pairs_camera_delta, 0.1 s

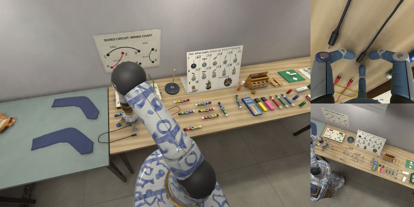R -146 132 907, -1 60 80, -37 -74 55, 36, tips 0 -27 133, 22 13 133, -22 13 132. Base. Head -14 53. Camera 813, 0 -60 -80

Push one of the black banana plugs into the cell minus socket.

grip=+2 thumb thumb_x=+0 thumb_y=-1 thumb_z=+0 index index_x=+1 index_y=+1 index_z=+0 middle middle_x=-1 middle_y=+1 middle_z=+0 | base forward=+0 left=+0 turn_left=+0.0 | head pan=-0.1 tilt=-0.2
